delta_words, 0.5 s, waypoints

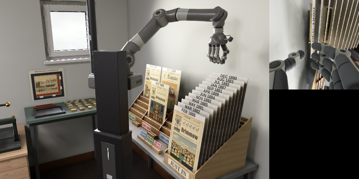R 524 180 1483, 7 100 4, -89 8 -45, 18, tips 0 -39 176, 30 2 172, 0 2 172, -30 2 172. Base. Camera 820, -1 23 97, 100 3 0

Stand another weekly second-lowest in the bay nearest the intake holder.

R right 39 down 63 near 65 tipright 1 open 1t500501500i500500501m500500500r500500500
